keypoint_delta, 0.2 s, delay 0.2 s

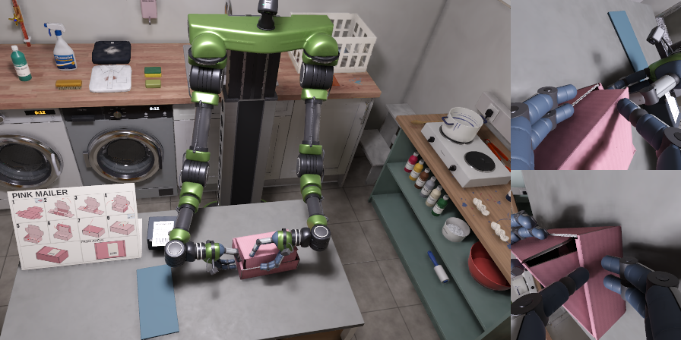R 45 1285 806, 73 67 14, -65 75 -14, 14, tips 0 -16 145, 12 14 147, -12 15 146. L 131 1243 791, -73 60 -33, -69 -62 38, 44, tips 0 31 146, 12 -28 146, -12 -31 147. Base. Camera 1354, 7 70 71, 100 -9 0

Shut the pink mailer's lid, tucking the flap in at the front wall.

R502508501489512499506492502t500514495i500500500m500500501 L500535489497500504503500493t500500499i500498501m500500500 B500500500
